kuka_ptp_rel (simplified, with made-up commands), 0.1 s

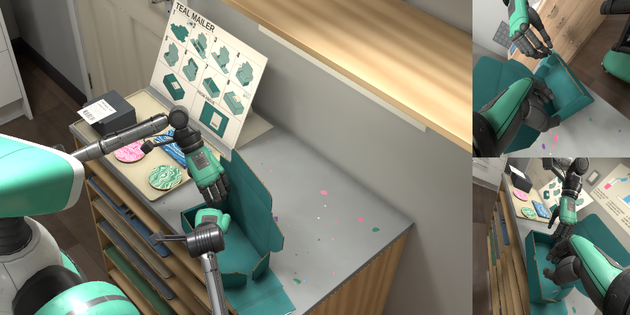R joints 37 38 -46 126 41 -67 16, 431 -11 946, 13 13 -98, 67 72 18, 16, tips 15 31 124, 21 62 126, 4 63 126, -12 64 122, -28 65 109. L joints 51 28 -36 80 79 -88 -74, 533 114 918, 16 -3 -99, 21 98 0, 37, tips 15 -21 124, 21 -72 125, 4 -73 125, -13 -73 121, -27 -75 109. Torso joints 284. Base. Camera -104 -717 2083, 47 53 -70, 75 -66 1

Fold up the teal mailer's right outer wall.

R: PTP_REL {A1 -4.55, A2 5.01, A3 2.73, A4 1.68, A5 3.80, A6 7.17, A7 -3.54}
R: GRIP(16.5)
L: PTP_REL {A1 0.09, A2 -0.55, A3 -0.33, A4 0.61, A5 -0.39, A6 0.15, A7 1.03}
L: GRIP(37.0)
